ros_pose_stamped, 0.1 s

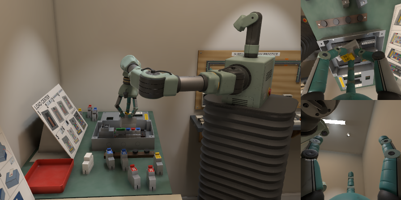R 205 -202 345, -1 15 99, 90 -43 8, 142, tips 0 -82 147, 71 41 147, -71 41 147. L 481 379 181, 5 9 -99, 51 86 10, 22, tips 0 18 145, 17 -9 145, -17 -9 145. Base. Camera -260 1302 604, 52 -80 -29, -84 -55 1
right_pose: {position: {x: 0.2046, y: -0.2021, z: 0.3451}, orientation: {x: -0.037, y: -0.068, z: -0.845, w: 0.529}}
right_gripper: {position: 0.1421}
right_thumb: {thumb_x: 0.0000, thumb_y: -0.0819, thumb_z: 0.1466}
right_index: {index_x: 0.0708, index_y: 0.0409, index_z: 0.1467}
right_middle: {middle_x: -0.0708, middle_y: 0.0409, middle_z: 0.1467}
left_pose: {position: {x: 0.4813, y: 0.3793, z: 0.1813}, orientation: {x: 0.263, y: 0.963, z: 0.050, w: 0.015}}
left_gripper: {position: 0.0223}
left_thumb: {thumb_x: 0.0000, thumb_y: 0.0184, thumb_z: 0.1448}
left_index: {index_x: 0.0174, index_y: -0.0094, index_z: 0.1451}
left_middle: {middle_x: -0.0168, middle_y: -0.0092, middle_z: 0.1452}
base: {forward: 0.0000, left: 0.0000, turn_left: 0.000}

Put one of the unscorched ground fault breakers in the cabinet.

right_pose: {position: {x: 0.2048, y: -0.2023, z: 0.3451}, orientation: {x: -0.037, y: -0.068, z: -0.845, w: 0.529}}
right_thumb: {thumb_x: 0.0000, thumb_y: -0.0818, thumb_z: 0.1467}
right_index: {index_x: 0.0707, index_y: 0.0408, index_z: 0.1468}
right_middle: {middle_x: -0.0707, middle_y: 0.0408, middle_z: 0.1468}
left_pose: {position: {x: 0.4606, y: 0.3357, z: 0.1813}, orientation: {x: -0.046, y: 0.997, z: 0.065, w: -0.003}}
left_gripper: {position: 0.0075}
left_thumb: {thumb_x: 0.0000, thumb_y: 0.0088, thumb_z: 0.1405}
left_index: {index_x: 0.0014, index_y: -0.0005, index_z: 0.1362}
left_middle: {middle_x: -0.0011, middle_y: -0.0020, middle_z: 0.1372}
base: {forward: -0.0002, left: -0.0001, turn_left: 0.000}
